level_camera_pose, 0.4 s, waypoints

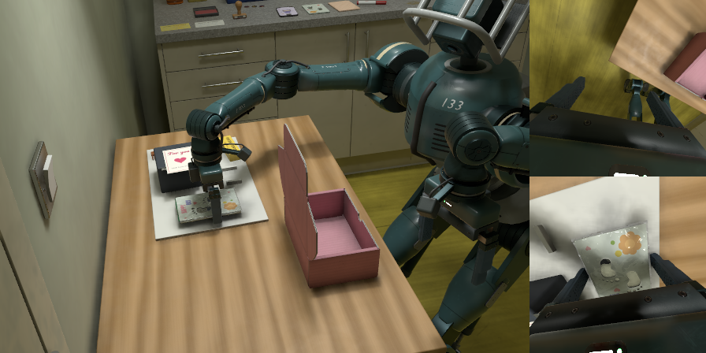R -156 734 1047, 0 100 1, 23 1 -97, 110. L 270 580 663, 0 100 0, -45 0 90, 110. Base. Camera 760, -2 54 84, 100 5 0
R461684512500600501523501403110 L567645416500600500455500590110 B500500500

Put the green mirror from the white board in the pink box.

R461684512500600501523501403103
